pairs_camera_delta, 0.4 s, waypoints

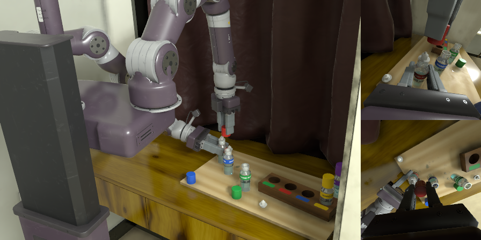R 155 30 1372, 6 91 41, 56 30 -77, 29. L 150 102 1430, 88 37 -30, -44 40 -80, 33. Base. Camera 770, -6 -91 -42

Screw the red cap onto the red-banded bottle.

R: position x=-11 y=+7 z=+28 rotation rx=-0.1 ry=-9.0 rz=-3.5 grip=-5 | L: position x=+0 y=+0 z=+0 rotation rx=+0.0 ry=+0.1 rz=-0.1 grip=-3 | base forward=+0 left=+0 turn_left=+0.0
